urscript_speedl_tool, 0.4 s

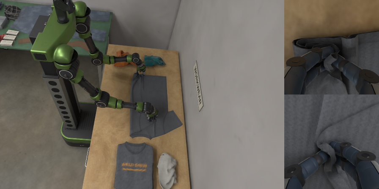R 245 1611 855, 0 100 0, -96 0 -28, 0, tips 0 -9 146, 12 4 147, -12 4 147. L 139 1610 1335, -6 100 0, 97 5 -24, 0, tips 0 6 146, 12 -6 148, -12 -7 147. Base. Camera 2432, 8 82 57, 99 -10 0

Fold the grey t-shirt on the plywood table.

speedl(in_tool([-0.012, 0.039, -0.041, 0.00, 0.00, 0.00]), a=5) # right
rq_move(255) # right
set_thumb([0.000, 0.004, -0.003]) # right
set_index([0.000, -0.003, -0.003]) # right
set_middle([0.000, -0.003, -0.002]) # right
speedl(in_tool([-0.004, -0.025, -0.020, -0.04, 0.02, 0.00]), a=5) # left
rq_move(255) # left
set_thumb([0.000, 0.000, 0.000]) # left
set_index([0.000, 0.000, 0.000]) # left
set_middle([0.000, 0.000, 0.000]) # left
set_base([0.000, 0.000, 0.000])
